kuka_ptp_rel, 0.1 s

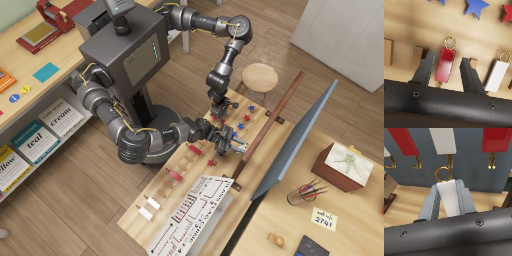R joints 103 18 -122 99 -16 -48 -49, 716 -43 210, 88 32 -36, 34 -94 0, 27. L joints 102 12 -119 106 -63 -10 3, 528 108 54, 25 1 -97, 1 -100 0, 42. Torso joints 674. Base. Camera 767 -461 1143, -28 35 -90, 80 59 -2

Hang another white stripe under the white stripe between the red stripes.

R: PTP_REL {A1 -1.16, A2 -0.56, A3 -2.46, A4 -2.05, A5 7.19, A6 -0.68, A7 -4.09}
R: GRIP(20.7)
L: PTP_REL {A1 -0.05, A2 -0.03, A3 -0.02, A4 -0.16, A5 0.03, A6 0.05, A7 -0.12}
